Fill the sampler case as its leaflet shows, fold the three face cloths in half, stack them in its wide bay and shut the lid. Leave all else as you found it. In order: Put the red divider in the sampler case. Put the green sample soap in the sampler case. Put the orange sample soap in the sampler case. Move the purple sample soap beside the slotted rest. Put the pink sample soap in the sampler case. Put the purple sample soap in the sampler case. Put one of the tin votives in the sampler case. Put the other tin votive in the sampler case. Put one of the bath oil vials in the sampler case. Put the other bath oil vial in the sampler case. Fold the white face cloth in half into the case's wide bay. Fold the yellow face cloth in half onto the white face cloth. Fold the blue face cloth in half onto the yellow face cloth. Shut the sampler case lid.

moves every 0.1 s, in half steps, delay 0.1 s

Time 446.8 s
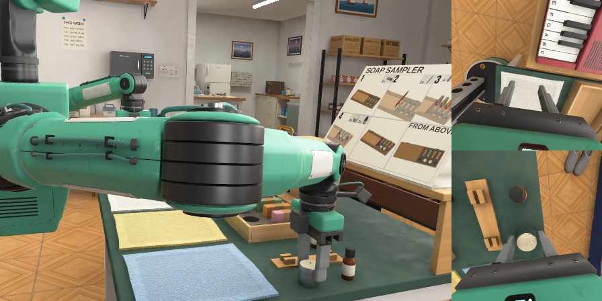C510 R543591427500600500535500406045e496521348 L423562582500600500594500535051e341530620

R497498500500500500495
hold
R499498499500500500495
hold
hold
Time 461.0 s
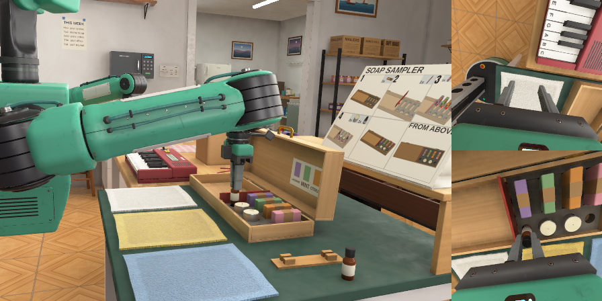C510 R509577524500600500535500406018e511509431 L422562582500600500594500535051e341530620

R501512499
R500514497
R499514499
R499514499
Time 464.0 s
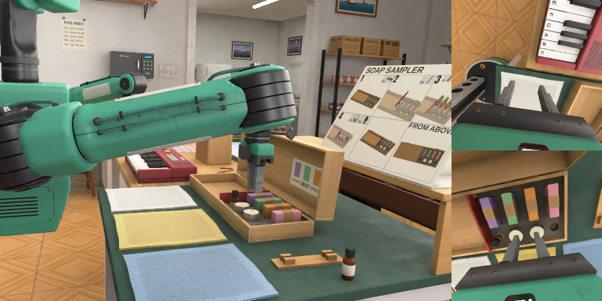C510 R524573498500600500535500406031e513508405 L423562582500600500594500535051e341530620

R546498418e494500431
R546498418e493504432
R544498416e492508434
R544498416500500500503e489508437
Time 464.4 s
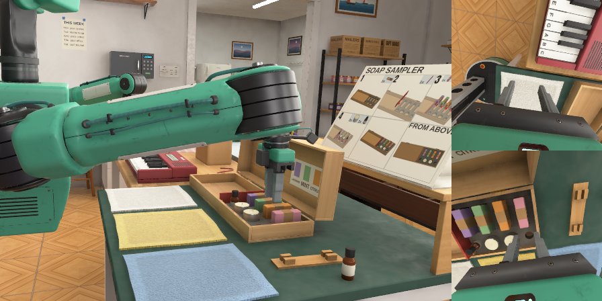C510 R533573483500600500535500406031e512508390 L422562582500600500594500535051e341529620

R544498416
R544498416
R543500418
R544500416
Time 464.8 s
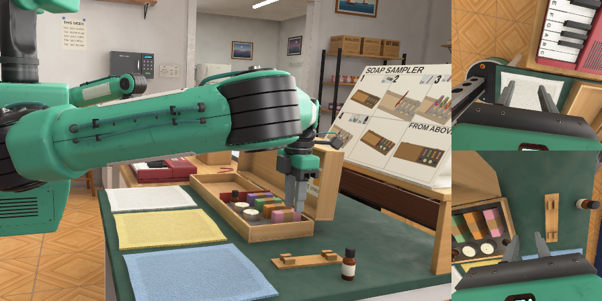C510 R543573465500600501535501406034e509511376 L423562582500600500594500535051e341530620

R546498418e484506454
R545498419500500500503e485504460
R545500422e485508463
R544504426e488510471
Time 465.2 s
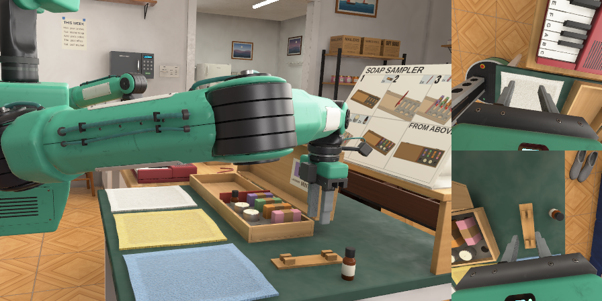C510 R554573448500600501535501406037e505512366 L423562582500600500594500535051e341530620

R542508441499500499500
R537512452
R526512467
R517508478
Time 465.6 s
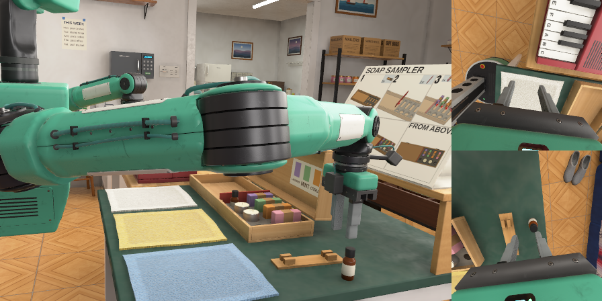C510 R562575436500600500535500406037e504515363 L423562582500600500594500535051e341530620

R509502490
hold
hold
R497498500
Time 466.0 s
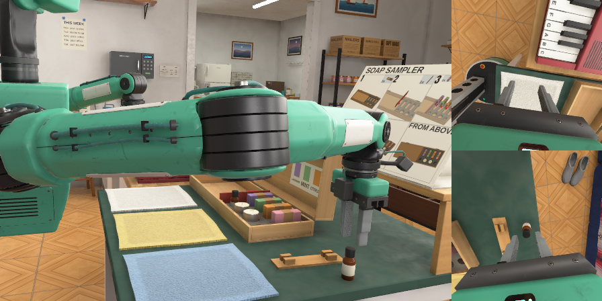C510 R564576434500600500535500406037e504515363 L423562582500600500594500535051e341530620

hold
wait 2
R497498500
hold
hold
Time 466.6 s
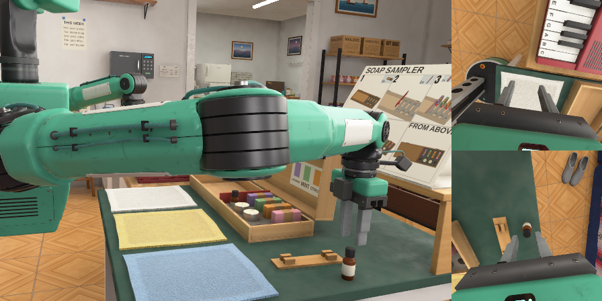C510 R564576435500600500535500406037e504515363 L423562582500600500594500535051e341530620

hold
R499506499500500500497
R499514499
R500522500
R500528500
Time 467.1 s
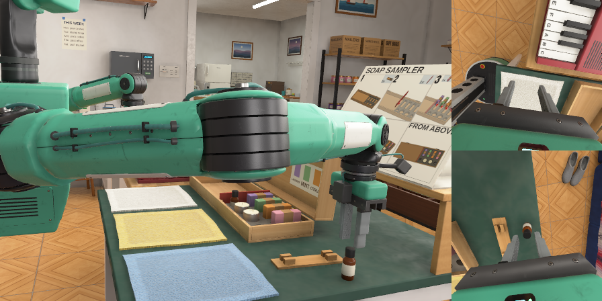C510 R564580435500600500535500406034e504516363 L423562582500600500594500535051e341530620

R499530499
R499528499
R499520499
R499510499
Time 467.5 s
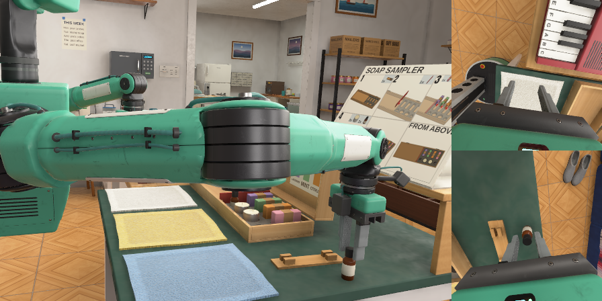C510 R564585435500600500535500406034e505519363 L423562582500600500594500535051e341530620

R499502499
hold
hold
R499498499500500500495
hold
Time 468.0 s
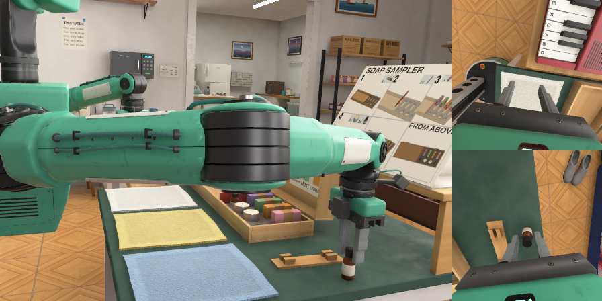C510 R564586435500600500535500406034e505519363 L423562582500600500594500535051e341530620

R499498499500500500495
R499498499500500500495
hold
R499498499500500500495
